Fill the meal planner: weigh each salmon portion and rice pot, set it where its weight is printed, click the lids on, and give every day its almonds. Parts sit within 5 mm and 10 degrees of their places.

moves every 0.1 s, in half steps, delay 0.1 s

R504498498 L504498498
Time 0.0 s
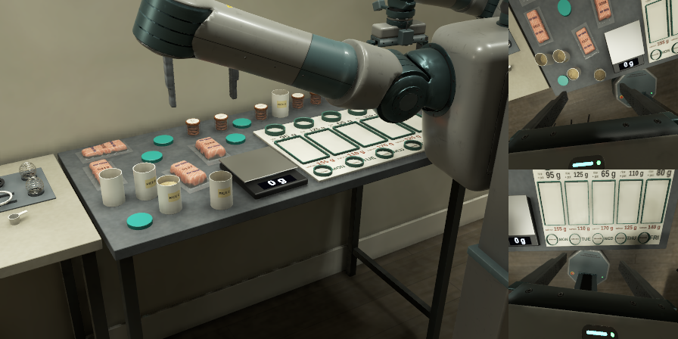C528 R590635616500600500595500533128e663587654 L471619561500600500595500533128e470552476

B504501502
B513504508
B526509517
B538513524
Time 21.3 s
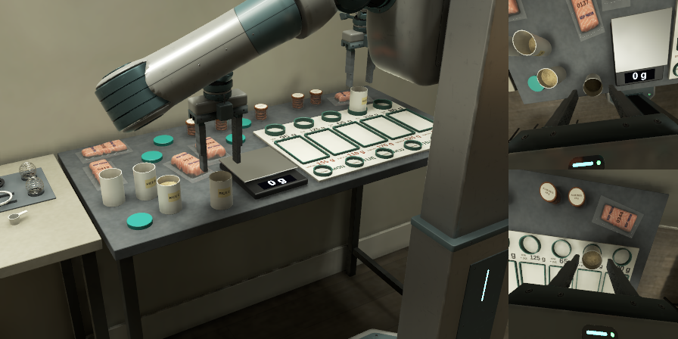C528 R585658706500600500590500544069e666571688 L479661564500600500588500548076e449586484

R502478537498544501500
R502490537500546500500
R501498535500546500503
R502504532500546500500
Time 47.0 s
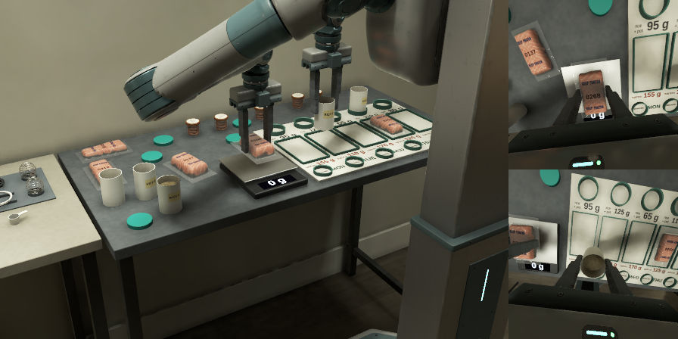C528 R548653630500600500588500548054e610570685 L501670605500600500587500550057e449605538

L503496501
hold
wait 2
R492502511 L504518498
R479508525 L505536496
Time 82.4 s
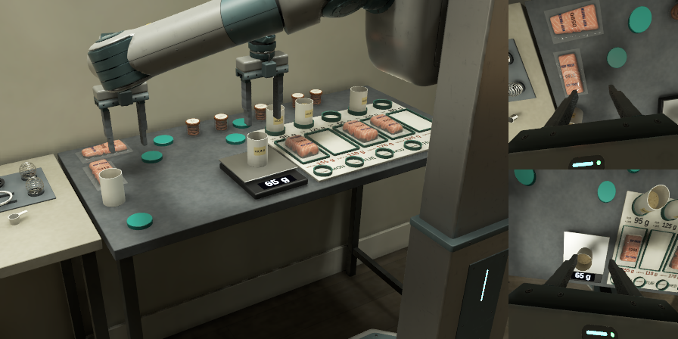C528 R503653608500600501588499548076e568569658 L411669603501600500588499548076e438583525

L421516501
R501498493 L456508501
hold
L496498500
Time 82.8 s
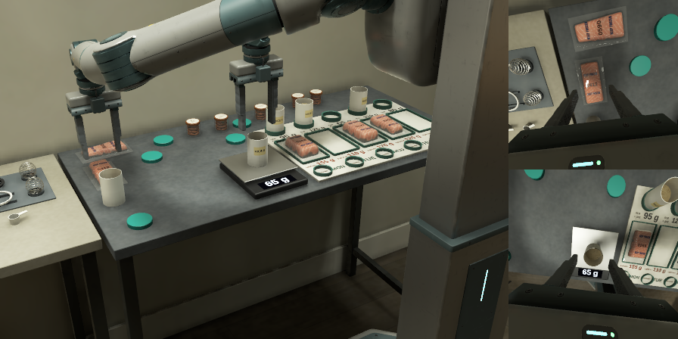C528 R501653604500600500588500547076e567569656 L398672603501600500588499548076e439585530

hold
hold
hold
hold
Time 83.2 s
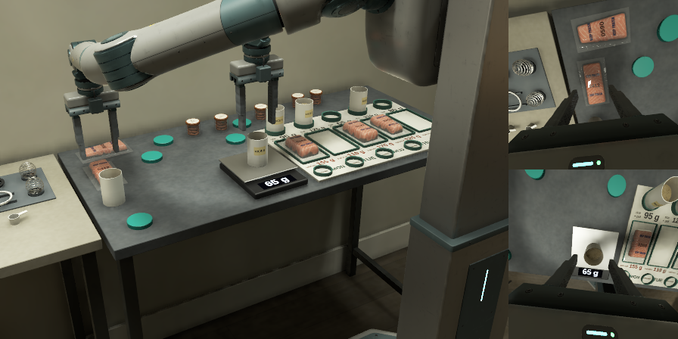C528 R501653604500600500588500548076e567569656 L397672603500600500588500548076e439585530

hold
R504498500 L504496500
hold
hold
L503496501
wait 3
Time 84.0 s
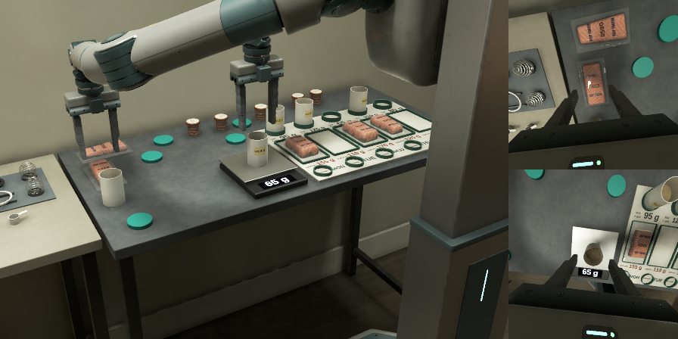C528 R502653604500600500588500548076e567569656 L397672603500600500588500548076e439585531

R503510501 L504514500
R503528501 L506532499
R503552501 L507558501500498500500
R503570501 L506572499
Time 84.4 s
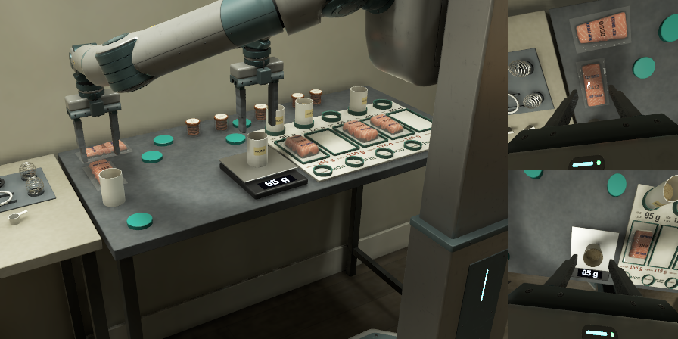C528 R502657604500600500588500548076e567571656 L397676603500600500588500548076e440587532

R502568499 L504568500
R504556498 L504552498
R504534498 L504528498
hold
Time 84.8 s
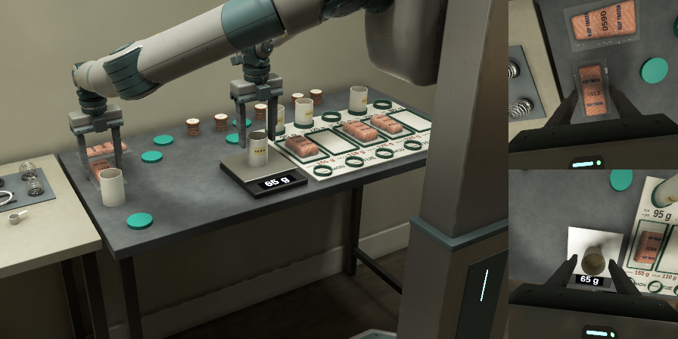C528 R501667604500600500588500548076e567577654 L398686603500600500587500549076e442592535

hold
hold
R502498499500500500471 L502496499500500500460
L502496499500500500460
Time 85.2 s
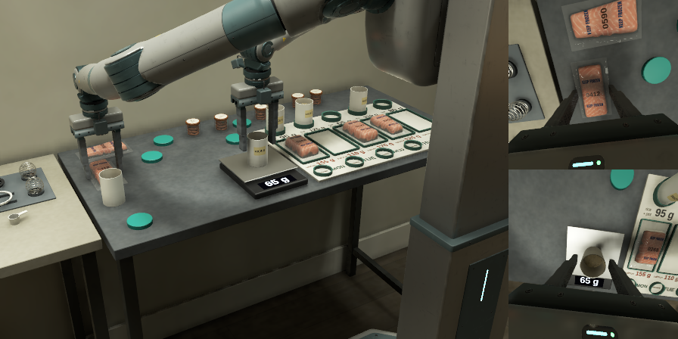C528 R502668604500600500588500548059e567578654 L398687603500600500587500549056e442592535

L502496499500500500474
hold
hold
R504498498498500501493
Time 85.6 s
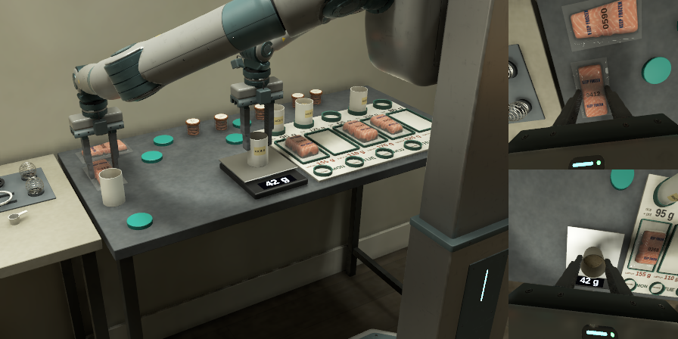C528 R502668604500600500588500548054e567578653 L398687603500600500587500549055e442592535

R504494500
R504480500
R505460502 L504494500
R514432516 L504482500
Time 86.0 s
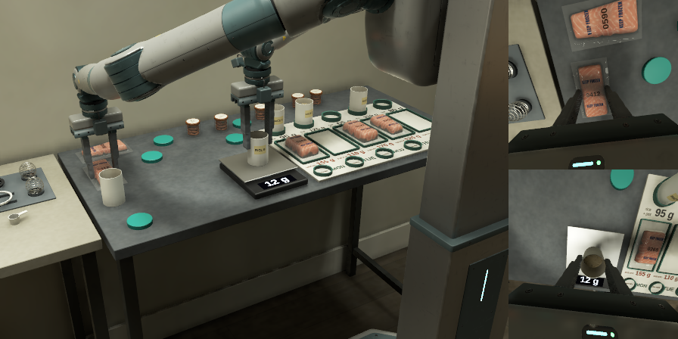C528 R502665604500600500588500548054e568577655 L398687603500600500587500549055e442592535

R527412534 L508468498e492484497
R545406558 L526454499
R561416580 L553448500
R573430594 L588450499
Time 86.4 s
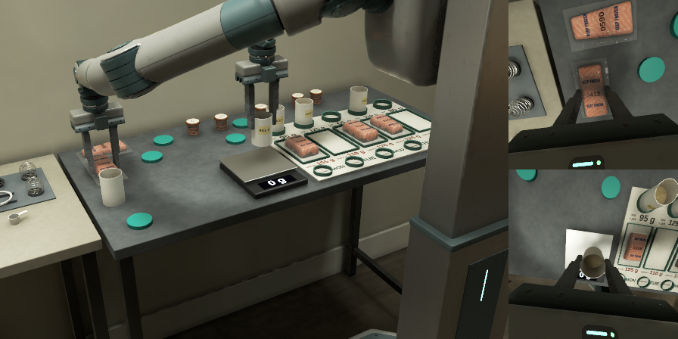C528 R507651612499600500588501548054e574567664 L401681604500600500587500549055e440589531

R576444601 L615456500
R578456607 L632464498
R579466609 L641470498
R582474610 L645476499
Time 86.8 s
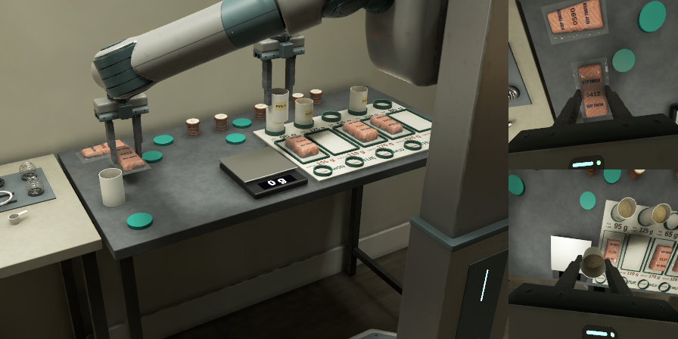C528 R519644630499600499588501548054e590561677 L420675604499600500587501549055e439587523

R583480611502500499500 L645480499
R583486611 L648482500e504508498
R583492611 L646484500e505512506
R583498611 L646486500e507518515
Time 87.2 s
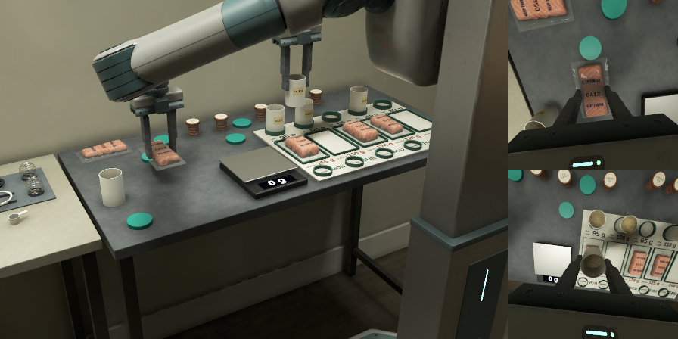C528 R532641648500600500588501548054e607558686 L443672605499600500587501549055e440587521

R583502611 L645488499e510526522
R583508611 L648490500e514534529
R583514611 L645490499e517538536
R583522611 L645490499
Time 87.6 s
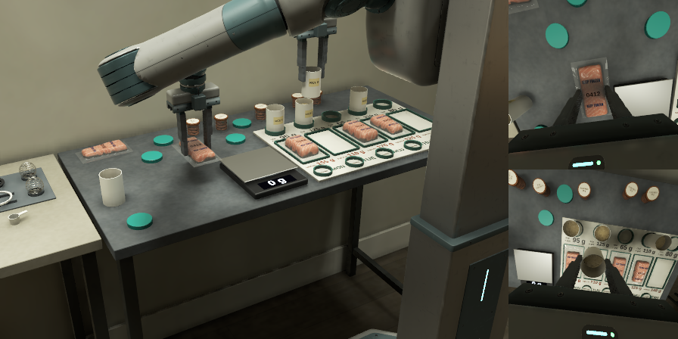C528 R543642665500600500588500548054e621557690 L464671605499600500587500549055e441590523

R579532609 L645492499
R577544603 L642492502
R572558597 L637492500
R557574575 L615494500
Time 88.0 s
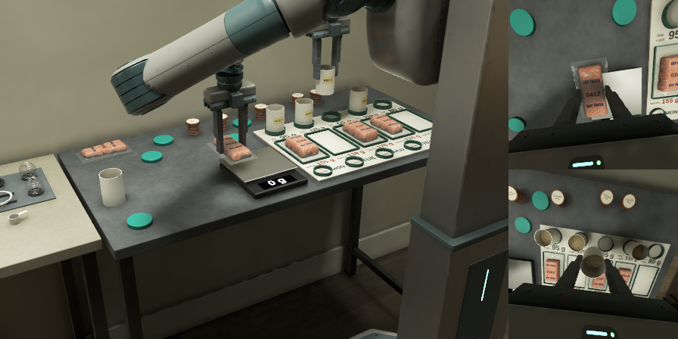C528 R555648683500600499588500548054e636558692 L487670605500600500587500549055e445598530

R540584552 L588496499
R523580525 L553496500500498500500
R511566510
R503540501
